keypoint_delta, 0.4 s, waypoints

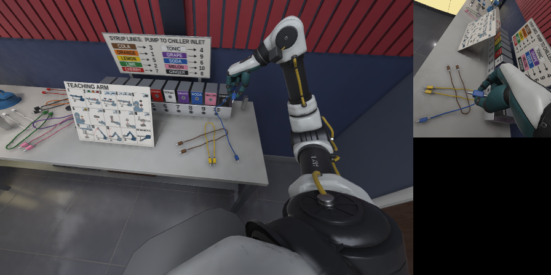R 107 294 464, -4 100 -5, -94 -2 33, 3, tips 15 33 125, 16 57 126, 6 45 62, -10 43 55, -22 42 51. Base. Head -25 48. Camera 600, 1 76 64, 100 -1 0

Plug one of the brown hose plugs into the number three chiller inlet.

R509396478485495567495490568t504520493i503481493r500500500l500500500 B500500500
